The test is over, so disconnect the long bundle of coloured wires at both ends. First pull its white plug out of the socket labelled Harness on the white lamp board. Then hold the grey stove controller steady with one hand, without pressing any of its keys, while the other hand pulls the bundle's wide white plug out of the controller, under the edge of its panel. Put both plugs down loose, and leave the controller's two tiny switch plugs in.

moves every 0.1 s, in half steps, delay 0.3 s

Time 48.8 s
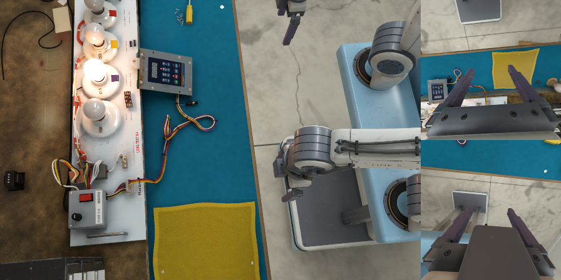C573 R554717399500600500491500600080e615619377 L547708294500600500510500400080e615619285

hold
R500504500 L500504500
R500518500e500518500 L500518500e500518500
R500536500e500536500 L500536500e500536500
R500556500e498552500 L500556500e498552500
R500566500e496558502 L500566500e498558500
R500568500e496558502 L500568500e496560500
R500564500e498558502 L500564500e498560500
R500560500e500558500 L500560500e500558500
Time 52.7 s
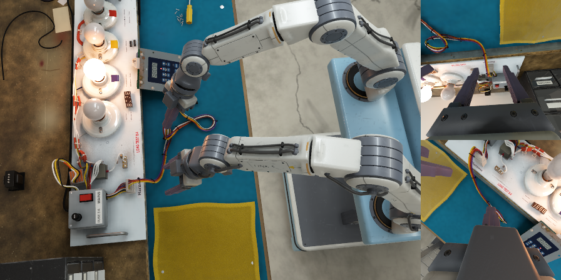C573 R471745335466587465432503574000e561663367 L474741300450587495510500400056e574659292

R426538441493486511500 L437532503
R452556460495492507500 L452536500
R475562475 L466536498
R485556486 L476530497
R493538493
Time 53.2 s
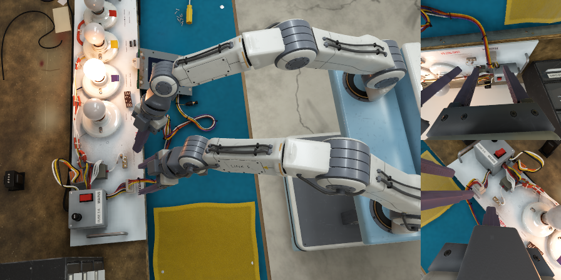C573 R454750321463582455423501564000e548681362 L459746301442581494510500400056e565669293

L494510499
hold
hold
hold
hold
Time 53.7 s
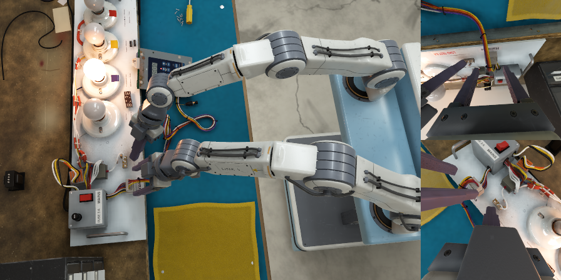C573 R452757319462581455423500564000e546686361 L456750300442581494510500400056e562673293

R502510500 L492512499
R502522498 L482526496
R504534498 L476538495
R504538496 L472540495
R504534498 L474538497
R504530498 L476532497
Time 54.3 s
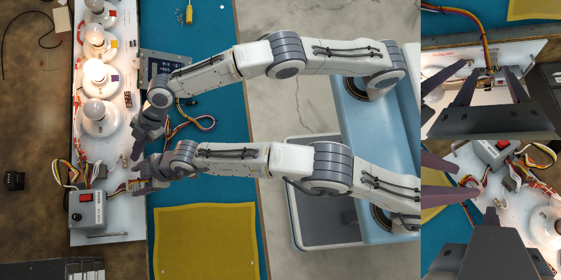C573 R453760319463581455423500564000e545687361 L454753300442581494510500400056e560676293

R504526500 L484524498
R504522500 L492514499500500502460
R504524500 L496504500500500502460
R506530501 L498502500500500500460
L498502500500500500490
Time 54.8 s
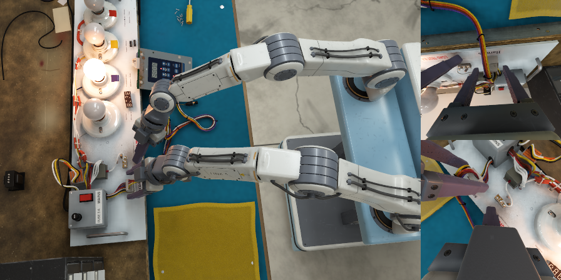C573 R453765318462580454423500564000e545688361 L451759299442581494510500400050e556682293

L498502500500500500490
L498502500500500500490
hold
hold
hold
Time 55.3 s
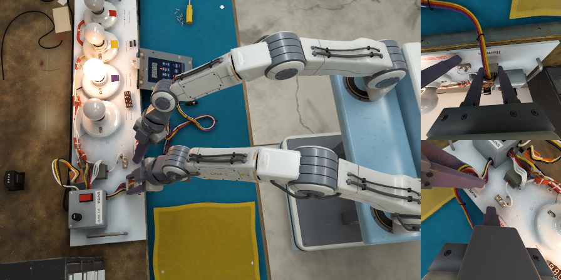C573 R453765319461580454423499564000e545687361 L451759299441581494510500400031e556682293

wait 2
R506534501 L498496500
R508536501 L498490500
R508538501 L498482500
R508540501 L498476500
L498470500
L498464500
L498458500
L498454500
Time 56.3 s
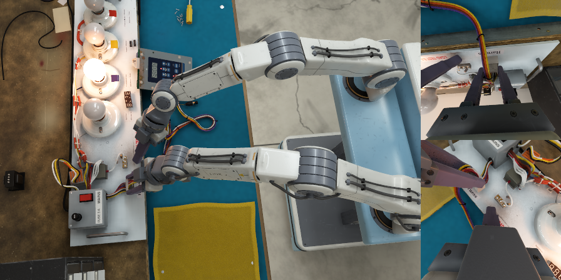C573 R453765319460579454423499564000e545687361 L451759299443582494510500400031e556682293

L498448500
L502468500
L498476502
L498474502
L498480500
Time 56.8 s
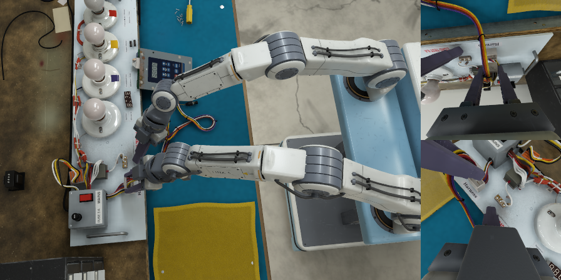C573 R453765319460579454423499564000e545687361 L451752299441581494510500400031e557679293

hold
hold
hold
hold
hold
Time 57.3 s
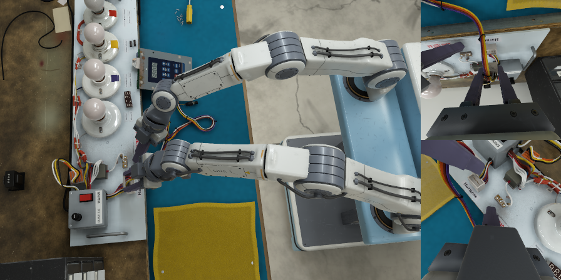C573 R453765319460579454423499564000e545687361 L451748299441581494510500400031e558678293

hold
L496502500
L496504500
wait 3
R508532501 L514502502
R508524501 L534502502
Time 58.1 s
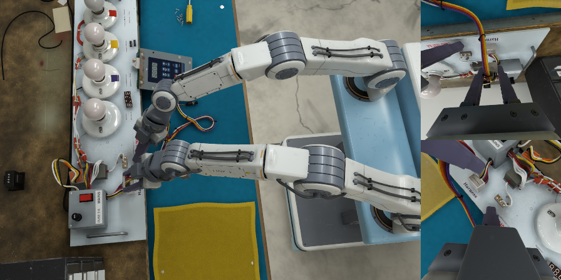C573 R453765319460579454423499564000e545687361 L450748299441581494510500400031e558678293

R506508501 L562502501500500498500
R504492500 L588506502501502494500
R504470500504498496500 L605522500502500484500
R504448504504498498540 L611538499503500472500
R504440515511500507540 L595558497502500462500
R513456528517500512540 L573568494503500456500
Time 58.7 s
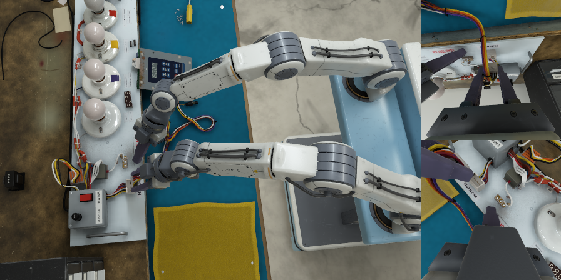C573 R454765319462580454423500564000e545687361 L459749299442581494510500400031e565668293

R520474537522498517527 L553574494504500452500
R523486543524498517500 L543574495504500452500
R523492545526496519500 L539574494506500450500
R523494543526496519500 L537574494506500452500
R525494543524494521500 L533572494505500456500
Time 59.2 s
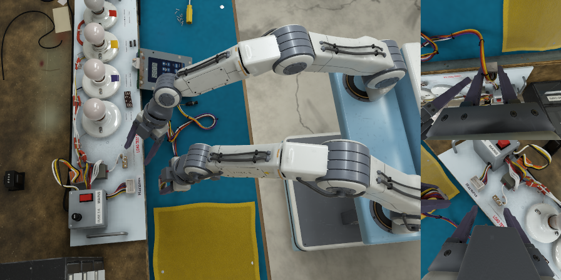C573 R455756322457582461423490563064e551677361 L475760299464593496510499400031e563670292

R525494541524494521500 L531570496504502462500
R525496543524494521500 L525566497501502470500
R523496541524492519500 L516562498500500480500
R523496541524492519500 L508556499501500488500
R523496541524492519500 L504550500
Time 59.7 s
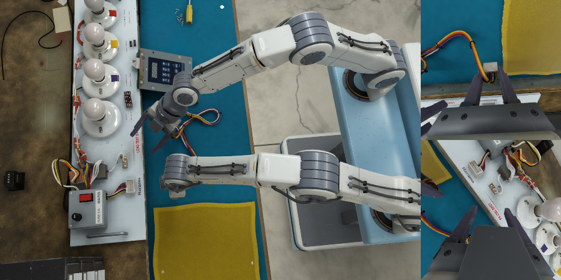C573 R460755331447580473424470557064e557668362 L482773298493600500510500400031e554685291

R525496543524492521500 L502534500
R525498541524490521500 L500520500500500500525
R525498543524490521500
R523500543524490519500 L500506500
R525498543524490519500 L500482500
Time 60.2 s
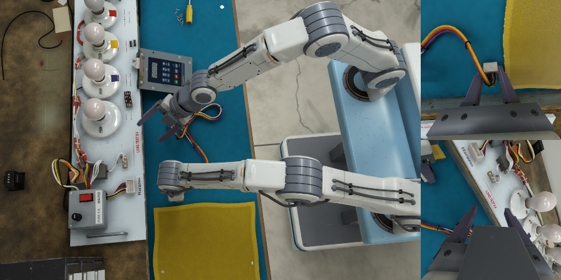C573 R464754339438576482427451547064e563662363 L483782298500600500510500400031e551691291

R527500543522488519500 L500460500
R527502543522488521500 L500430500
R527502545522488521500 L502406504502500500492
R527502543522488521500 L509406523508496497500
R527502545522488519500 L521424547517490492500
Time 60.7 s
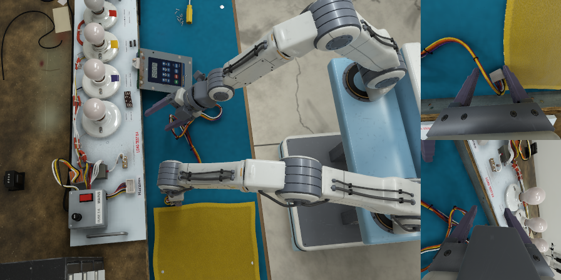C573 R469754347429569489431435533064e566658365 L484781298500600500510500400056e552689291

R529504546522488519500 L532462572528484487500
R531506548522488519500 L540494591536478484500
R533506548522488521500 L545514602540476483500
R532508550522488521500 L544520606543474481500
R534510552522488521500 L540518603541472481500
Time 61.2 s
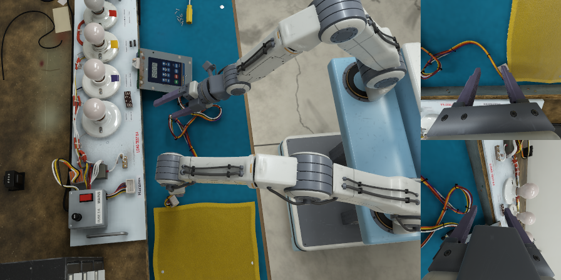C573 R474754356421561492439423518064e568657368 L486767305504600509515509402048e555683291

R536512555522488521500 L539516601541470479500
R540516557522488523500 L533512598539470478500
R543518561520490522500 L529508596539470476500
R545520564517490524500 L526504592539470476500
R546522568515492524500 L522502589539470476500
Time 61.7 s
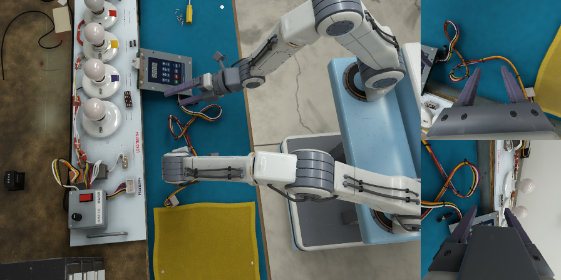C573 R480756366414550493450414501064e566658373 L494770325511592537535531411048e555684293

R546524568513494526500 L516500584537468476500
R548526568511496525500 L513498582535468474500
R546526568509498525500 L507496575535468474500
R545526566505500525500 L502494573535468474500
R539526559503502523500 L496494568533468474500
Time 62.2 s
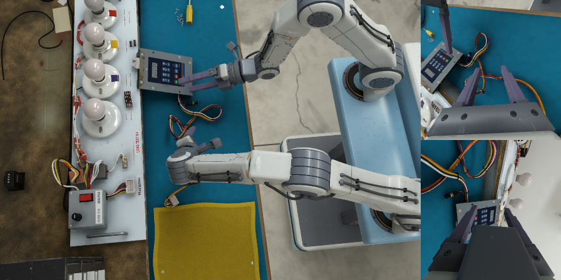C573 R489760379407537493464407488064e558665383 L498771342514578561557544431048e553687294

R532526550502502520500 L493494564533468474500
R518530536500502516500 L487494557532466471500
R503532525501502510500 L482496552532466471500
R492536513 L476496548532466471500
R485536504 L473498543532466471500
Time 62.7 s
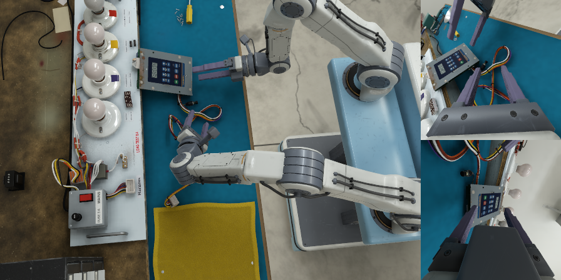C573 R496765390403523494478403485064e551679397 L498770356511560580577546455048e552692296

R486534500 L469498539530466471500
R488526499 L466500534530466471500
R492518499 L463502528528466471500
L461506524528466471500
R498504500 L460506517525466473500
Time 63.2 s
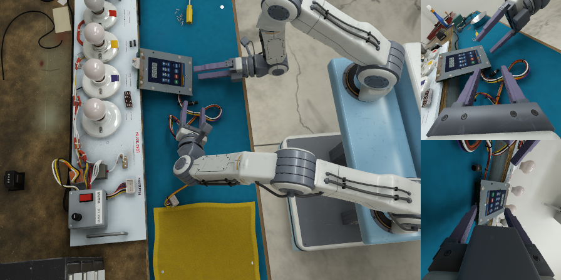C573 R495772392402519495482403485064e547687399 L493769365501541591592535483048e550699297

L462508514523470474500
L469506508518476480500
L475506505514482484500
hold
L492502501505494495500
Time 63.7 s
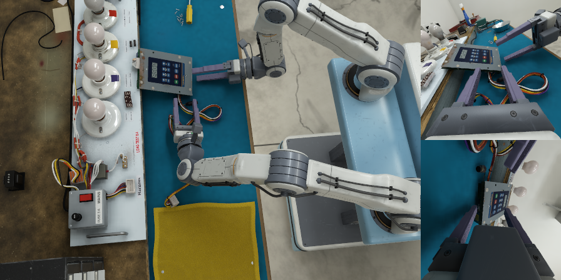C573 R494774392402519495481403485064e547689399 L486770369487526596598519509048e548705298

hold
hold
hold
hold
hold
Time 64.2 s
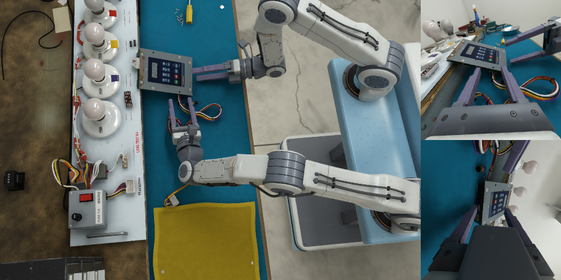C573 R494774392402519495481403485064e547689399 L483771369482522596598512516048e548707298

L502500500
L504498500
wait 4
R488506499
R476512499
R468514498
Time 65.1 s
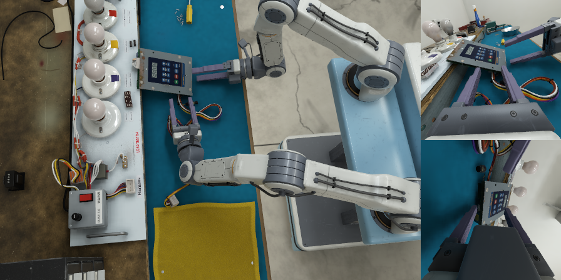C573 R494774392402519495481403485064e547688399 L484771369482521596598512516048e548706298

R466510498498502500500
R466504500
R468502500
R478496499500500504500
R492490499501500508497
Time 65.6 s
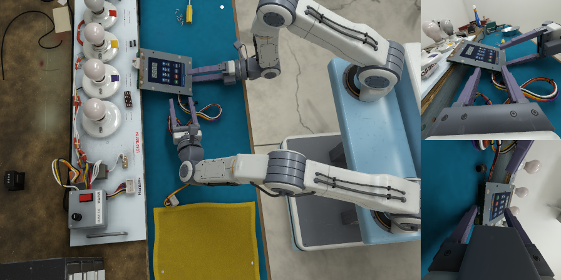C573 R489775392402519495481403486063e546690397 L484771369482521596598512516048e548706298

R498482500501500512497
R508472501500500516495
R514468502500500516500
R516468502500500516493
R516470502500500516500
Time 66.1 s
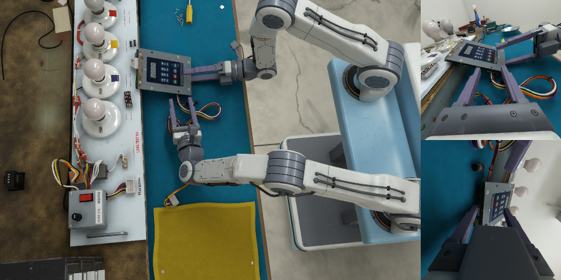C573 R488774392401516495485402486057e545690397 L484771369482521596598512516048e548706298

R514472502500500514492 L502502502
R512476503498500514500 L501514506
R510482503499500512491 L501528510
L500534518
R504498502499500506490 L500534520
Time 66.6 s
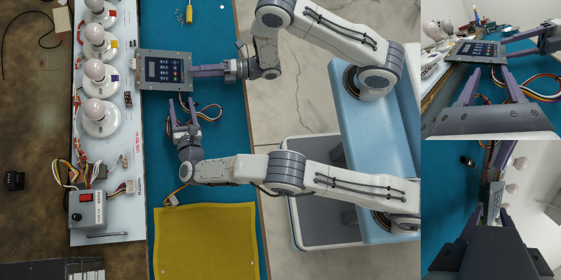C573 R490768393400506495495401486043e545692398 L484771370482521596598512516048e548707298

L500524518
R502504500
hold
hold
R500500500
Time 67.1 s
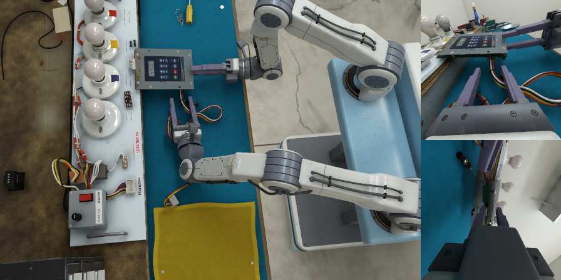C573 R491767393400502495499401487024e545694399 L484776373482522596598512516048e547712300

R500498500500498500475
hold
hold
R500500500500500500500
hold
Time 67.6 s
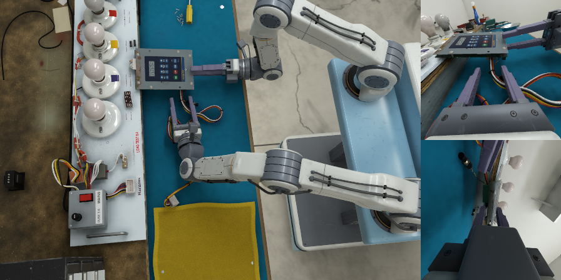C573 R491768393400502495499401487016e545694400 L484777373482522596598512516048e548712301

hold
hold
hold
L500502514
L499504526500498502500
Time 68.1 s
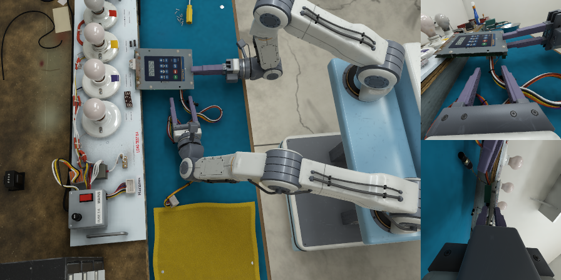C573 R491768393400501495499401487016e545694400 L484777373482522596598512516048e548712301

L498504538
L497502540
L498498538502498500500
L498496536
L499496526
hold
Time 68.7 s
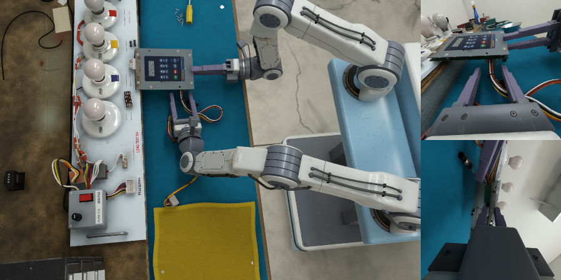C573 R491768393400501495499401487016e545694400 L483777379481522596598513517048e548714304

hold
L500498502500500500483
hold
hold
hold
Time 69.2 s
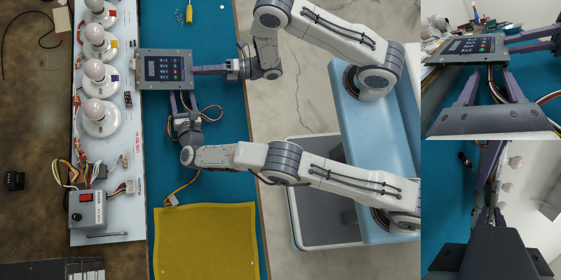C573 R491768393400501495499401487016e545694400 L483777382480522596598513517042e549714306

hold
L500496500
L500492500
L502490500
L502490500
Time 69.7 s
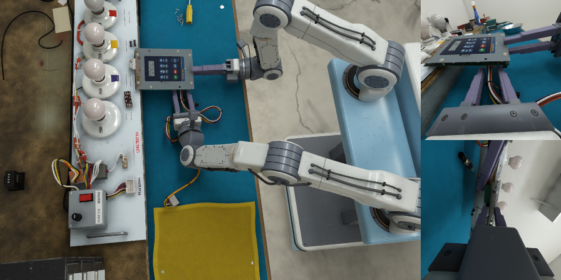C573 R491768393400501495499401487016e545694400 L483776382480522596598513517031e549714306

hold
hold
hold
L502498500500500500469
hold
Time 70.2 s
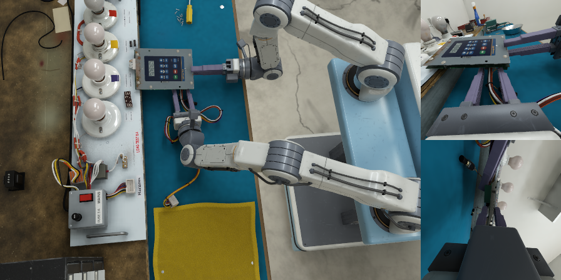C573 R491768393400501495500401487016e545694400 L483775382480522596598513517031e549713306

hold
hold
hold
hold
R498498500 L500502500
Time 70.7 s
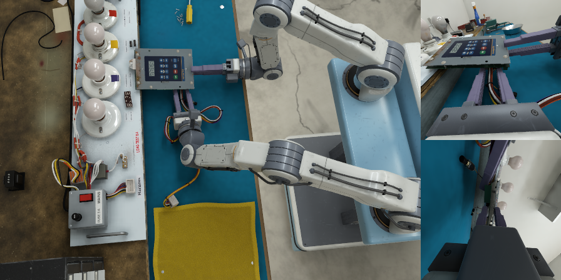C573 R492768393400501495500401487016e545694400 L483775382480522596598513517025e549713306

L500506500
R500496500 L500510502
R500494498 L498514502
R500492498 L498518502500500500500
R500490498 L498520502
L498524502
R500488498 L496528502
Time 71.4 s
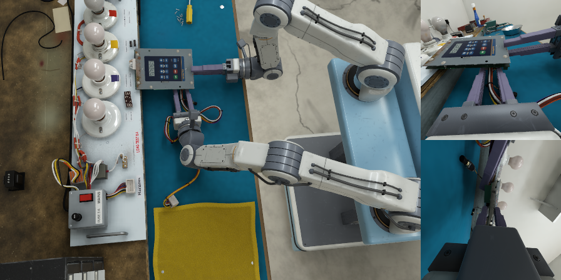C573 R491768393400502495499401487016e545694400 L483775382481520596598513517025e549714306

R500486498 L496530502
R500492498 L498512504
hold
hold
R500498500500500500500
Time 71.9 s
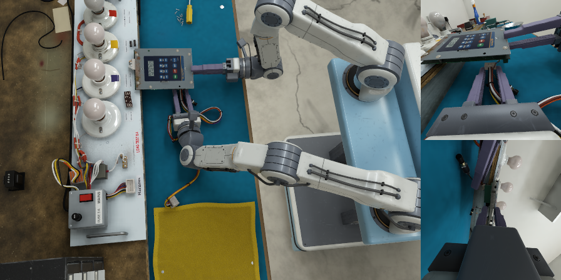C573 R491766393400502495499401487016e545692399 L482779383480522595598513517025e549717306

R500500500
hold
hold
L498502498500502500500
L497502494496500500500
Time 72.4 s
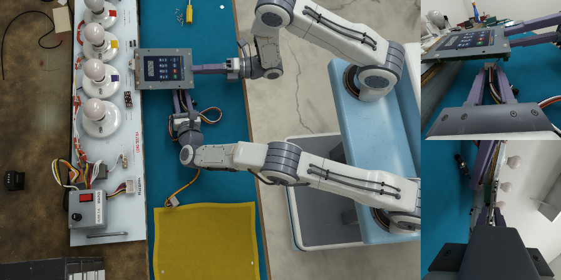C573 R491766393400501495499401487016e545692399 L482779383480523595598513517025e549717306

R500502500 L495502487494500499500
R500504500 L494502483490500499500
R500506502 L490504479490500499500
R500508502 L488504479490502501500
R500508502 L488506479492502501500
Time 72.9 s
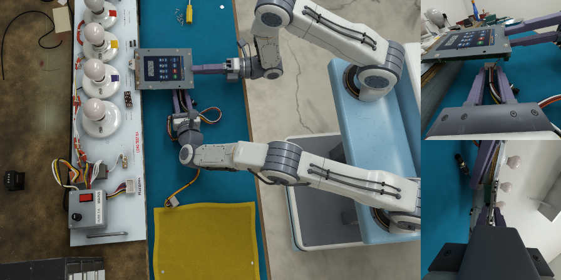C573 R491766393400501495500401487016e545693399 L482780381480526594598513517025e549715306

R498508502 L490508479
L494508483
R498504500 L495506489498500500515
hold
hold
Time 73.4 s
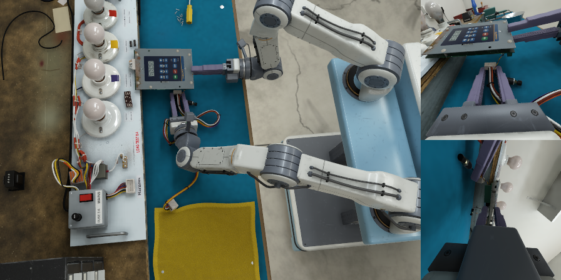C573 R491767393400500495500401487016e545695400 L480781378481531593598514515025e548715304

hold
hold
hold
L500500500502500500500
hold
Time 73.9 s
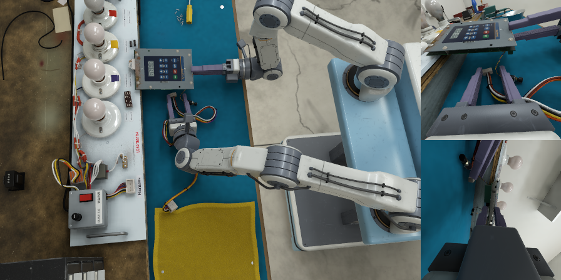C573 R491768393400500495500401487016e545695400 L480781377481532593598514515040e548715304

L505490493506500501500
R500500500500500498510 L508480483508502499500
R498500500500500498508 L513468473510502499500
R498496500500500498508 L518458466512502499500
R498490500500500498500 L525446457512502501500
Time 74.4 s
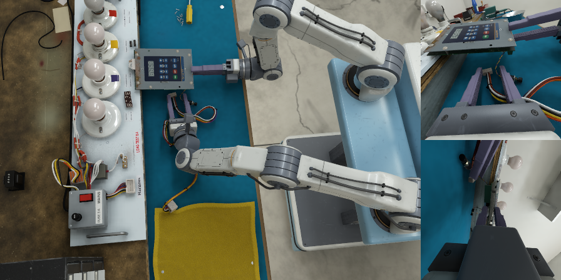C573 R491768393400501495500401487026e545695400 L480780376481531593598514516040e548714303

R498492498500500498512 L530436449510502501500
R496496498500500496500 L533430443
R494502497501500494507 L533430445506500499500
R492510499501500492500 L528442453
R490516499501500490506 L522454464504502500540
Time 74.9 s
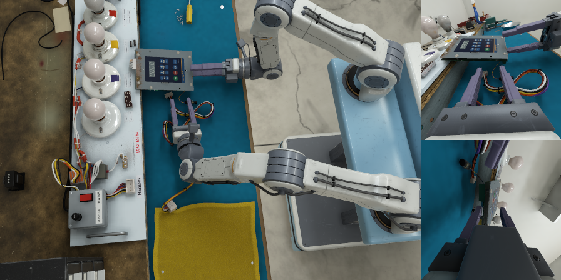C573 R491767393400503495498401487043e545693399 L485770368481524595598513516040e548704298

R486522498501500488500 L515472478502502500500
R484524498500500486504
R482524498500500486500
R482524498499500488503
R484524498501500488500
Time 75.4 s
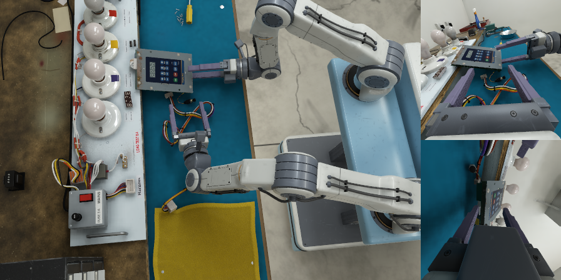C573 R489771393401510495490401486061e545691398 L489762361482522596598513516080e550694294

R484522498501500490500
R488516499
R494508497500500496500
R510504499
R524504499
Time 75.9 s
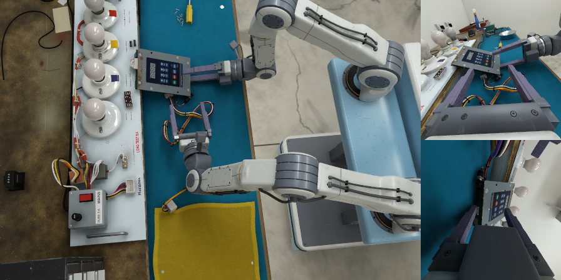C573 R486775392402518495483402486064e545690396 L489762361482522596598513516080e550694294

R542504501
R554502500
R558494501
R556482501
R548456502
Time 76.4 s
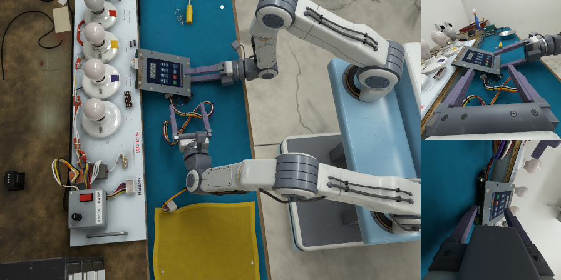C573 R490775392402518495483403486064e546690397 L489762361482522596598513516080e550694293

R538428502
R530410501
R526404503
R520418500
R512434499
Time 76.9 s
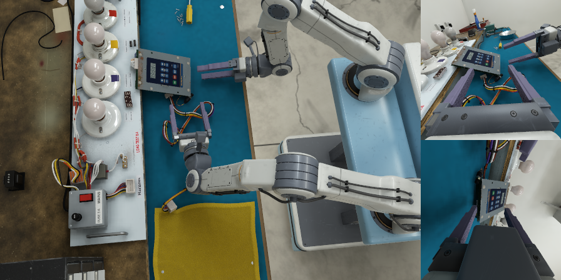C573 R499766393402519495482403486064e551682400 L489762361482522596598513515080e550694294

R506460501
hold
hold
hold
R500498500
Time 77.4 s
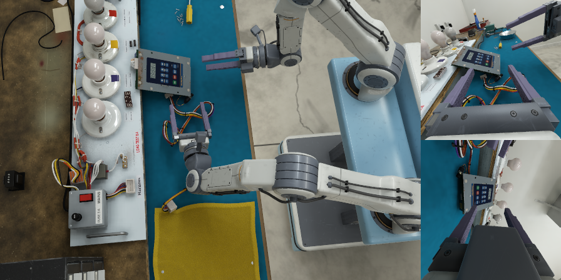C573 R502755393402519495482403486064e559669398 L489762361482522596598513515080e550694294

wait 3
R496512496
R489526489
R476550481500502500500
R465568474
R459578473500504500500
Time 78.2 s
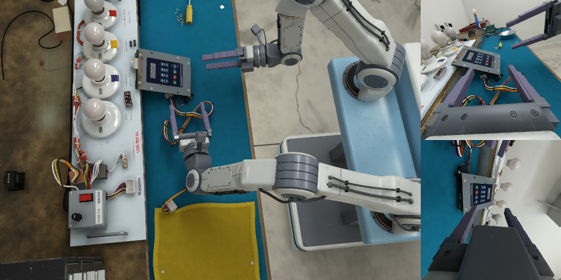C573 R502755393402519495482403486064e558670398 L489762361482522596598513515080e550694294

R459578473
R465568476
R470554478500502500500
R476540483
R480528484
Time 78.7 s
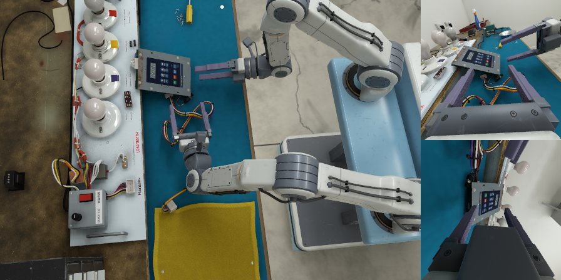C573 R495768388402519497482403486064e547684392 L489762361482522596598513516080e550694294

R482516486
R482508486
R487502486
R492500485
R498500484
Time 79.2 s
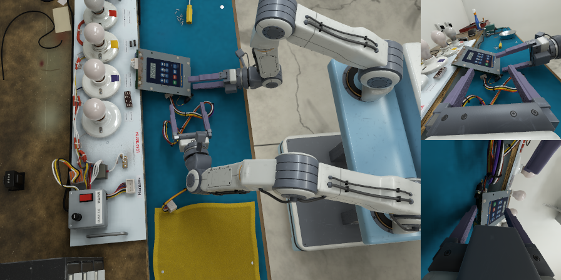C573 R490774385402519497482403487064e544690387 L489762361482522596598513516080e550694294

R502500484
R504500482
R508500483
R508500483
R510500483
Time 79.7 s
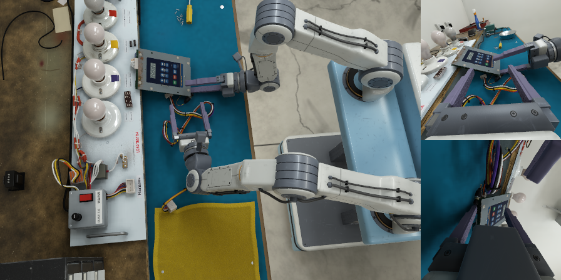C573 R489775382402519497481403486064e543690384 L489762361482522596598513516080e550694294

R510500483
R510500487
R510498499
R511494511
R514488522
